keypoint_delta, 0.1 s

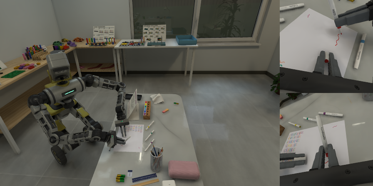R -151 872 845, 78 59 23, 14 19 -97, 10. L -158 902 947, 18 69 -71, -97 0 -24, 10. Base. Camera 919, -2 49 87, 100 4 0

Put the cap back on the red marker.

R504476499493509500487510520 L487484503526491496506488491 B500500500
